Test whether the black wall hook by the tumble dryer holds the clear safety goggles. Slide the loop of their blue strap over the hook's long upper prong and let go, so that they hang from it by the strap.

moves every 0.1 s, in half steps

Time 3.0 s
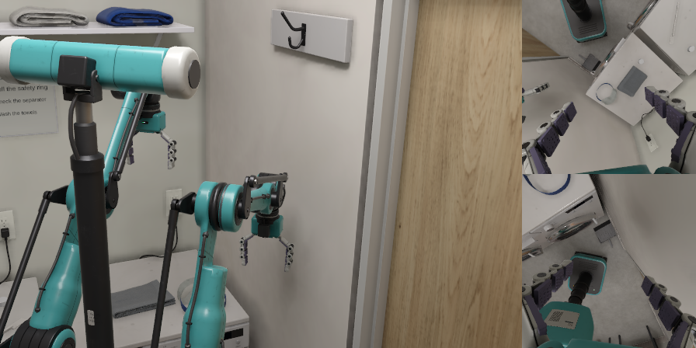C519 R510708628500600500596500473116e483621527 L424640652500600500404500527116e403635572

R499496497 L498498495
L501504498
L502516501500498500500
L506542510500494500500
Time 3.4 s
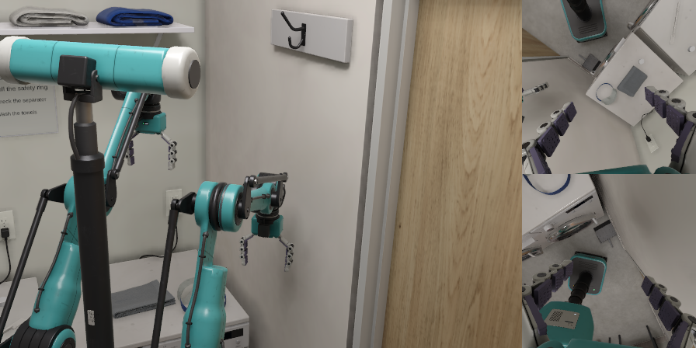C519 R510708628500600500596500473116e483621527 L425642652500600500403500526116e402633570

L508576518498488499500
L512602527498484499500
L514618536496482500500
L515624538497480501500
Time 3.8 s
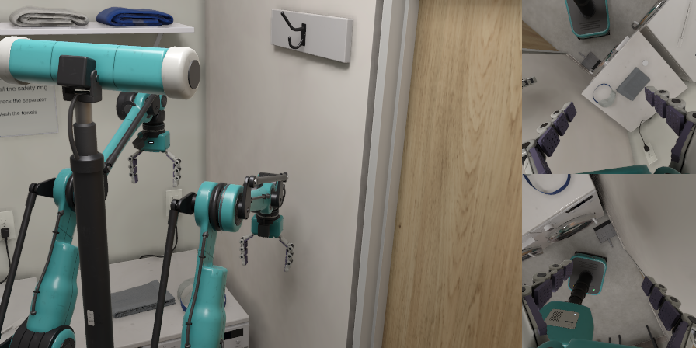C519 R510708628500600500596500473116e483621527 L427658657500600498402500518116e400626561

L517626539497480501500
L516626537497480501500
L516624537497482498500
R499498497 L515624538497482498500
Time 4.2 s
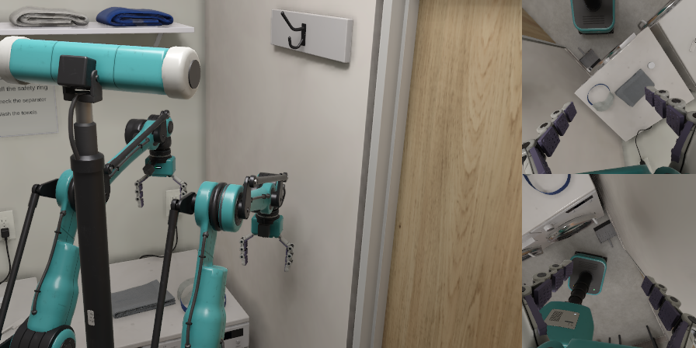C519 R510708627500600500596500473116e483621527 L430680664500600496400501506116e400627563

L516624541497480498460
L516624541497480501460
L517624539497480501460
L519624540497482501460
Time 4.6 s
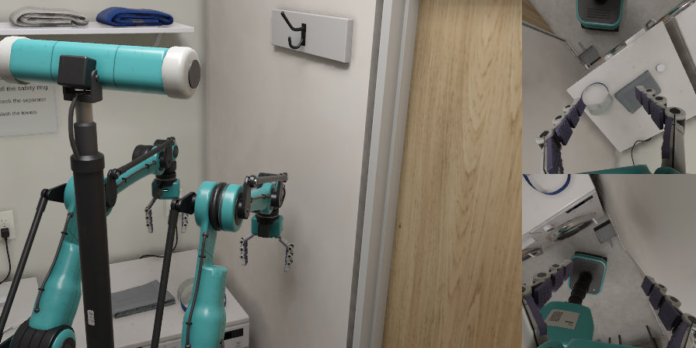C519 R510708628500600500596500473116e483621527 L433701671501600494400501495081e402633570

L517624539496480500460
L517626539496480500475
L517626539496480500500
L517626539498482499500
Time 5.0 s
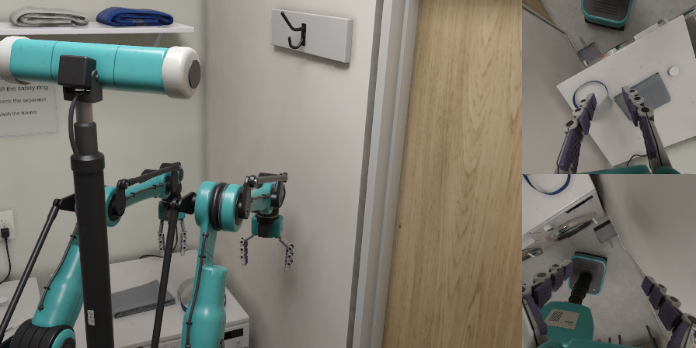C519 R510708628500600500596500473116e483620527 L436722678502600492401500484050e405642579

L515624538498482499500
L516626537498480499500
L514626536497480501500
L515616531497482501500
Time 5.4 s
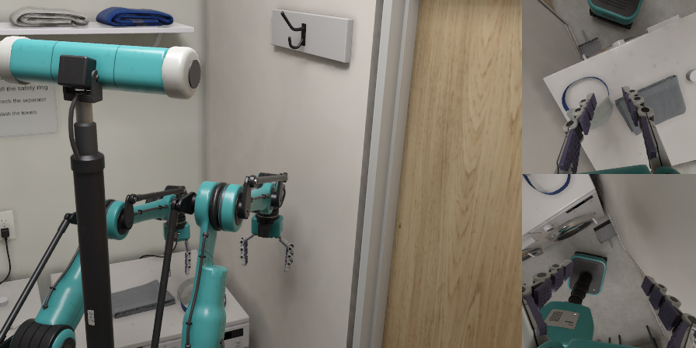C519 R510708628500600500596500473116e483620527 L438744684503599490404500473050e408656589

L510600527498486499500
L507570516498490499500
L502538508
hold
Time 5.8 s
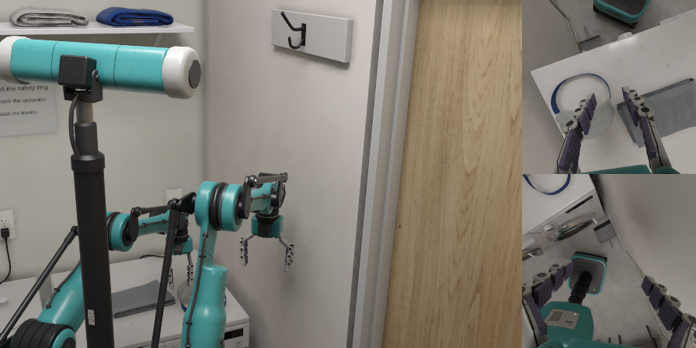C519 R510708628500600500596500473116e483620527 L440756687503599489405500468050e409666594

hold
hold
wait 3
L500492496
hold
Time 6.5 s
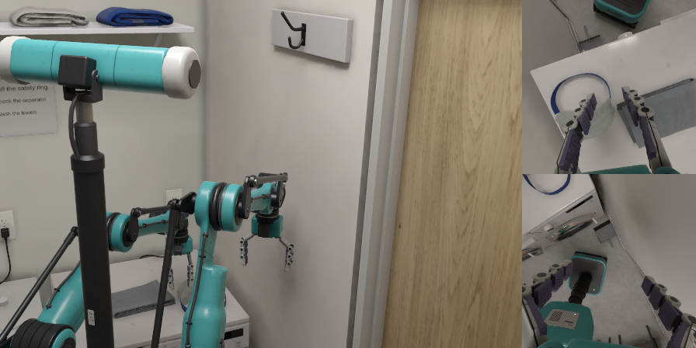C519 R510708628500600500596500473116e483620527 L440756687503599489405500468050e409667594

hold
hold
hold
L499522502
L499548506
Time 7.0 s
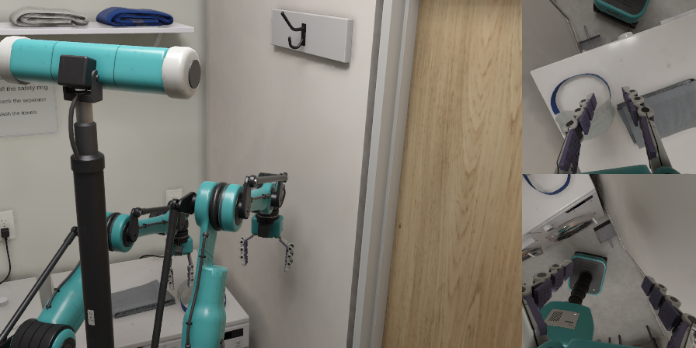C519 R510708627500600500596500473116e483620527 L440757687503599489405500468050e409667594

L500576509
L499586511
L500580509
L499566506
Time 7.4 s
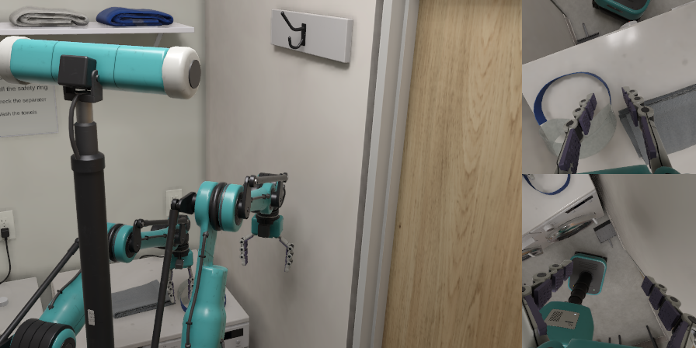C519 R510708628500600500596500473116e483620527 L440771689503599489405500468050e410676597

L499546502
L500530500
L500514500
hold
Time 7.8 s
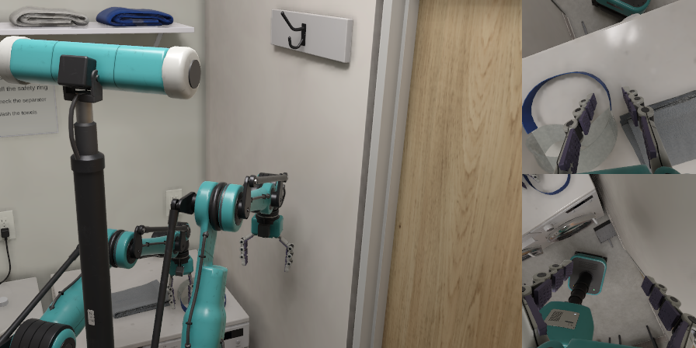C519 R510708628500600500596500473116e483620527 L440776690503599489405500468050e410681599

hold
L499496497500500500460
L499496497500500500460
L499496497500500500460
L499496497500500500460
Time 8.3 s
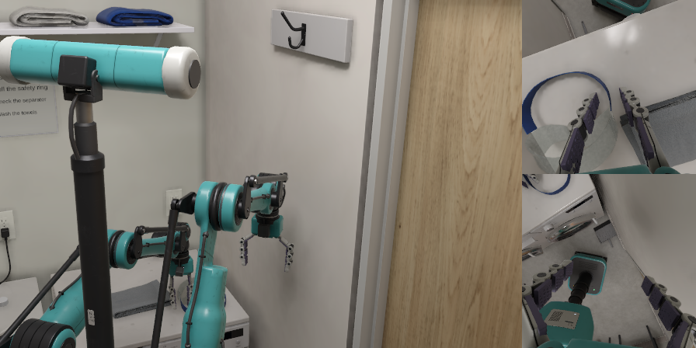C519 R510708628500600500596500473116e483620527 L440776690503599489405500468030e410682599

L499496497500500500470
hold
hold
hold
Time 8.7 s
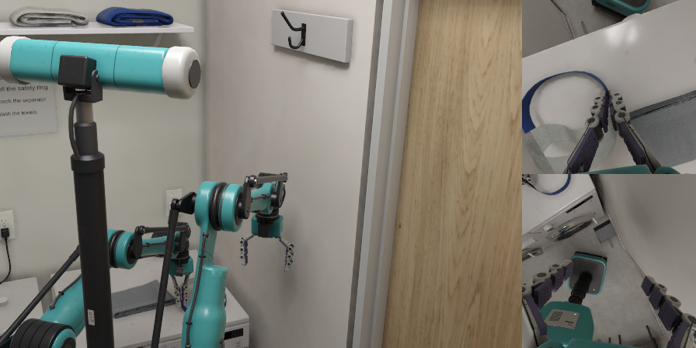C519 R510708628500600500596500473116e483620527 L440776690503599489405500468003e410682599

L499494497
L500474496
L499448493
L500418491
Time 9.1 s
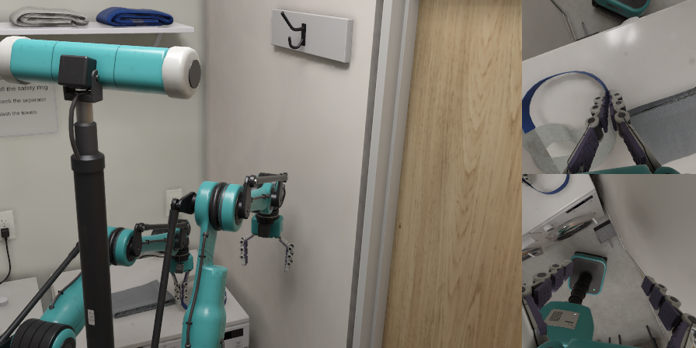C519 R510708628500600500596500473116e483620527 L440772690503599489405500468003e410679598

L500400488
L499420490
hold
L499482497
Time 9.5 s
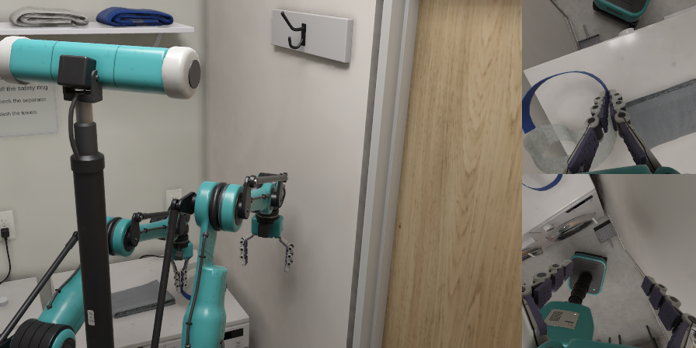C519 R510708627500600500596500473116e483620527 L440761688503599489405500468003e410671596

hold
hold
hold
L505470487499496493500
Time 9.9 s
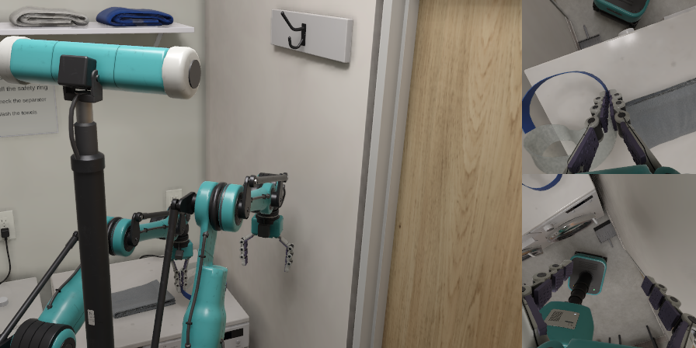C519 R510708628500600500596500473116e483620527 L440760688503599489405500468003e410671596

L514442476496492486500
L523406460494486478500
L530382451490482473500
L534368444489480471500
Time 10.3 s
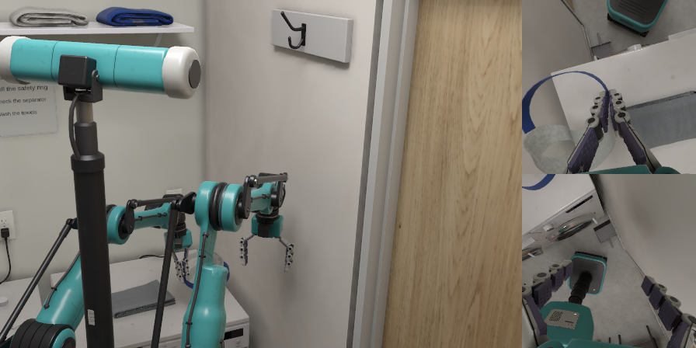C519 R510708628500600500596500473116e483620527 L444746682516598486409509460003e407660591

L538364441487480470500
L538364441487480470500
L537364438486480467500
L537362438486480467500
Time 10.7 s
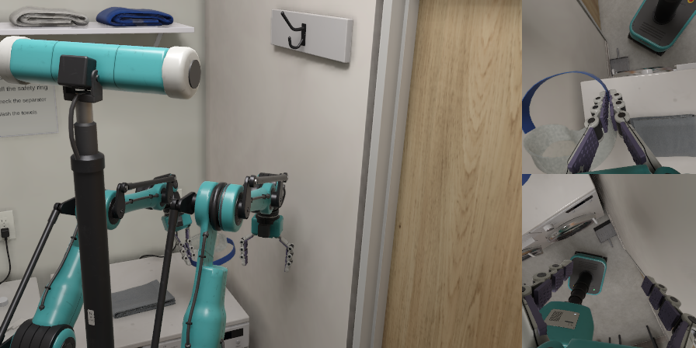C519 R510708628500600500596500473116e483620527 L450724673534592482417521449003e404646583

L535362437486478467500
L537362438488478468500
L537364438488480468500
L537364438488480468500
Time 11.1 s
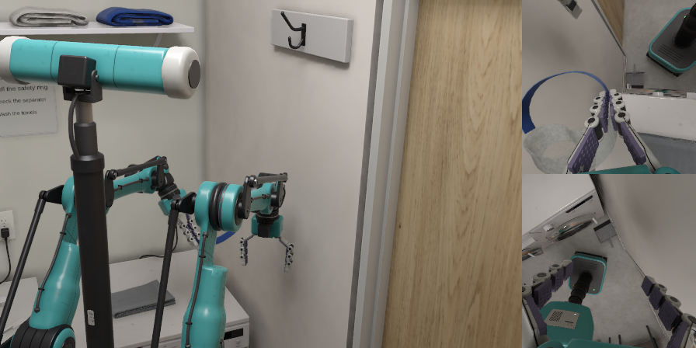C519 R510708628500600500596500473116e483621527 L456702663552584481428531438003e400634572

L535364437486480467500
L535362437486480467500
L535362437486480467500
L535362437488480468500
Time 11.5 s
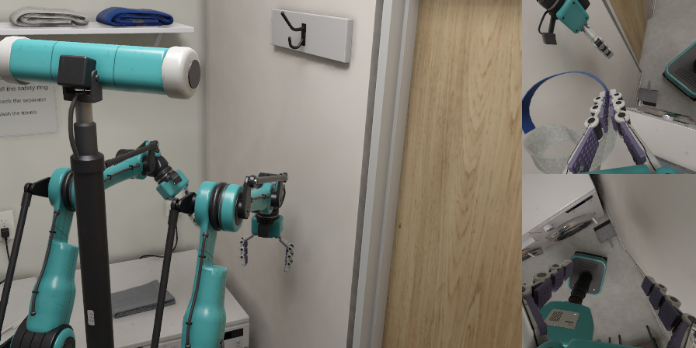C519 R510708628500600500596500473116e483621527 L462680653568572482442537428003e397626561

L535364437488480468500
L534364436488478468500
L534364436488478468500
L534362436486480467500
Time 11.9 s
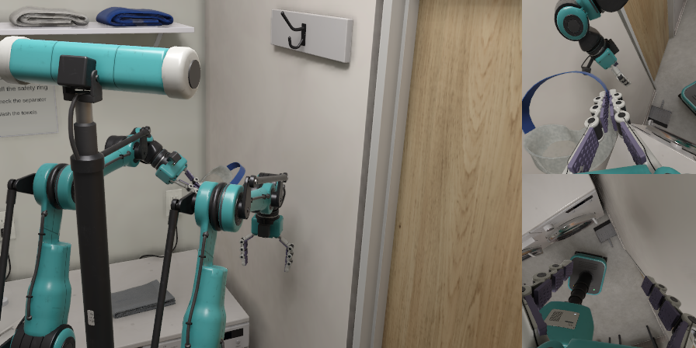C519 R510708628500600500596500473116e483621527 L467658643581558487458540419003e394619547

L535362437486480467500
L535362437488480468500
L535364437489480466500
L534364436489480466500
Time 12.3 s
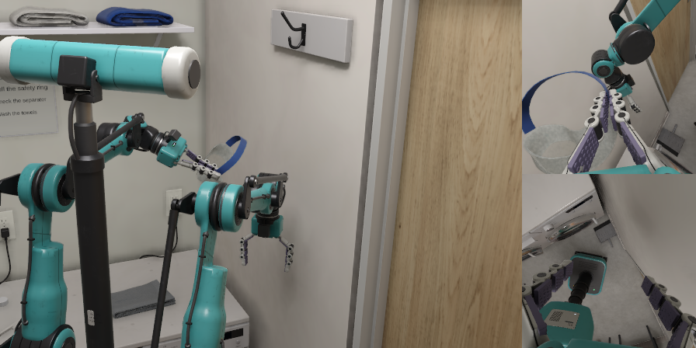C519 R510708628500600500596500473116e483621527 L473636633590542493475540412003e391615534

L534362436489480466500
L534362439488478468500
L534362439488478468500
L536362440486478467500
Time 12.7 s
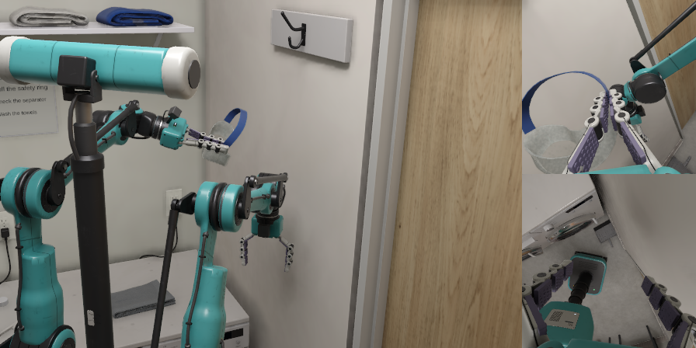C519 R510708628500600500596500473116e483621527 L479613623597526503493537407003e389613521

L536364440487480465500
L536364440489480466500
L536362440489480466500
L538362441489480466500
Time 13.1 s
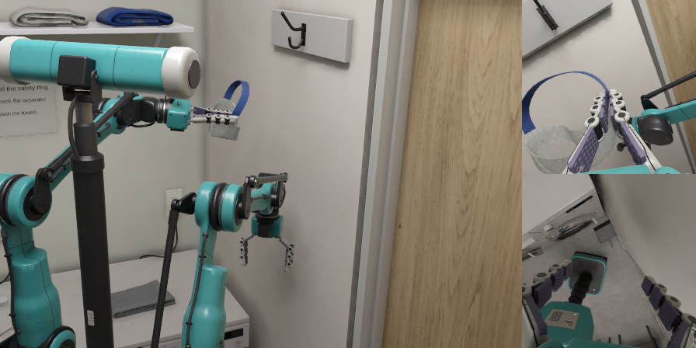C519 R510708628500600500596500473116e483621527 L485591614599509513509530405003e385613511

L538362441489478466500
L540364442488478468500
L541364443488478468500
L545362445489480466500
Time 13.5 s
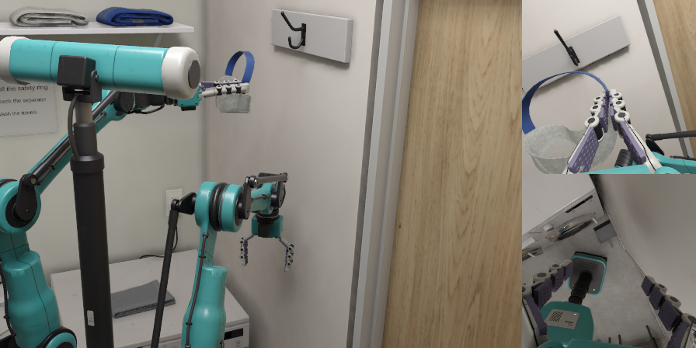C519 R510708627500600500596500473116e483621527 L492569604597493525526520405003e381614505

L547366449489480466500
L544382454490482469500
L538404462490486476500
L524438474495490484500
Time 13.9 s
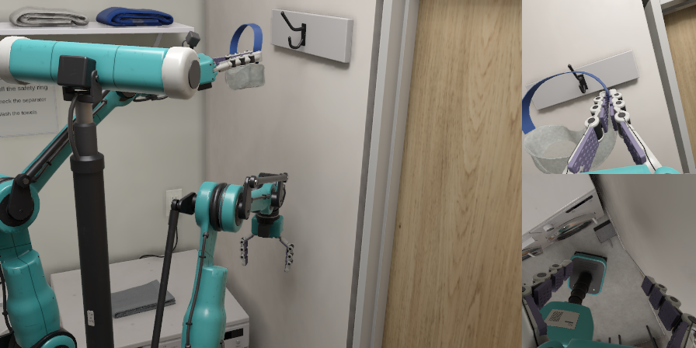C519 R510708628500600500596500473116e483621527 L499551597592480535537509408003e380613508

hold
hold
hold
hold
hold
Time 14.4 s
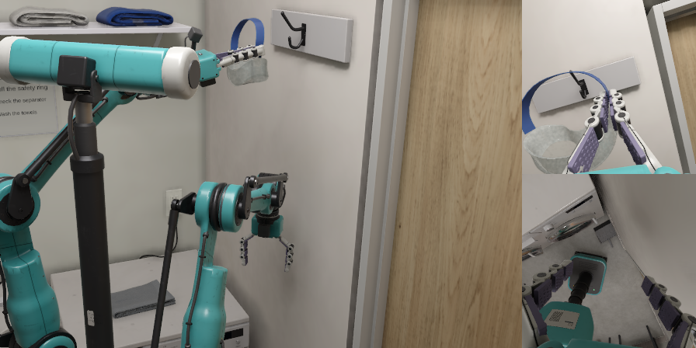C519 R510708628500600500596500473116e483621527 L500549597591478536539508408003e380613508

hold
hold
L498498495
hold
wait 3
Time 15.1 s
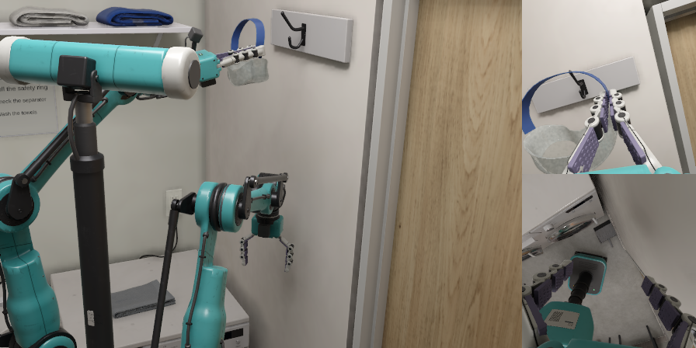C519 R510708628500600500596500473116e483621527 L500549596591478536539508408003e380613508

L513480510
L530464524499498502500
L552450538499496502500
L566448546499494502500
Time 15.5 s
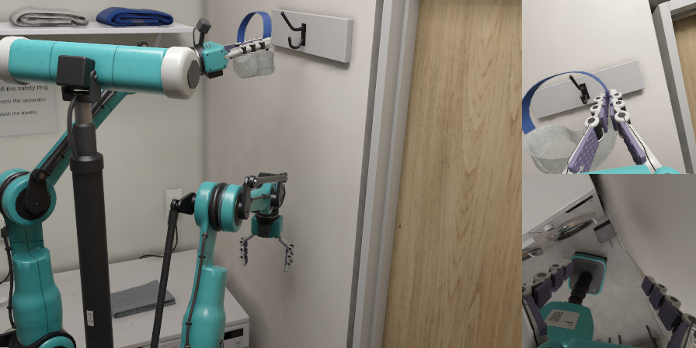C519 R510708628500600500596500473116e483621527 L505543601590480538540508409003e386613515

L575454547
L578464542
L576486536
L573506534
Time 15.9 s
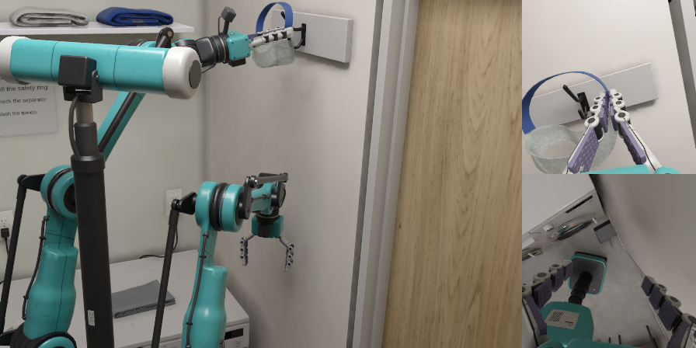C519 R511708628500600500596500473116e483621527 L518539608590480539541508409003e404616531

L564530529502500497500
L553546523503500495500
L541556516
L529558510503498495500
